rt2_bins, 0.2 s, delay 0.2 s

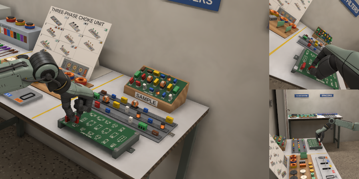R 468 89 67, 5 2 -100, 92 38 6, 0, tips 20 45 148, 22 68 150, 8 55 76, -13 51 67. Base. Camera 213 -753 628, 44 78 -45, 89 -43 12

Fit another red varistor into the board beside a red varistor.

0 128 128 127 130 127 128 255 128 128 128 128 128 128 128 128 128 128 128 128 128 128 128
